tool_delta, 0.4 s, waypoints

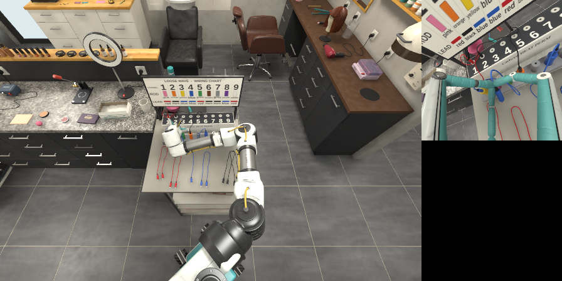R -222 957 703, -9 69 71, 49 65 -58, 0, tips 0 0 167, 7 6 167, -7 4 166. Base. Head -42 57. Camera 2045, 0 85 53, 100 0 0

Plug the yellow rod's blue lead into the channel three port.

R544430575522510505500t500509494i488492492m510494494 B500500500 E500500
